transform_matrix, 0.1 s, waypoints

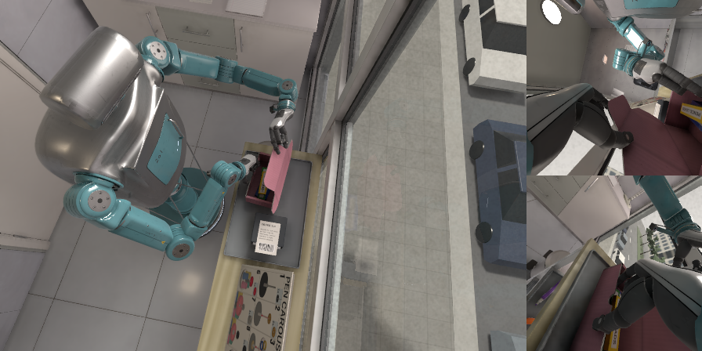R 432 27 65, 30 -9 -95, 28 96 0, 50, tips 16 2 125, 14 91 125, 6 43 72. L 528 94 195, 38 -78 -50, 43 63 -65, 32, tips 21 -16 125, 13 -84 125, 6 -44 74. Base. Camera 513 -334 1082, -4 33 -94, 98 18 3
right matrix: -0.911 0.284 0.299 0.432 0.270 0.959 -0.088 0.027 -0.311 0.000 -0.950 0.065; gripper: 0.050; thumb: 0.016 0.002 0.125; index: 0.014 0.091 0.125; middle: 0.006 0.043 0.072
left matrix: -0.817 0.432 0.381 0.528 -0.031 0.627 -0.778 0.094 -0.575 -0.648 -0.499 0.195; gripper: 0.032; thumb: 0.021 -0.016 0.125; index: 0.013 -0.084 0.125; middle: 0.006 -0.044 0.074
base: 0.000 0.000 0.000

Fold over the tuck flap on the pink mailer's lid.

right matrix: -0.911 0.285 0.299 0.431 0.270 0.959 -0.090 0.027 -0.312 -0.001 -0.950 0.065; thumb: 0.015 0.002 0.125; index: 0.015 0.090 0.125; middle: 0.006 0.043 0.073
left matrix: -0.805 0.465 0.369 0.529 0.013 0.634 -0.773 0.089 -0.594 -0.617 -0.516 0.188; gripper: 0.046; thumb: 0.010 -0.003 0.123; index: 0.015 -0.085 0.125
base: 0.000 0.001 0.000
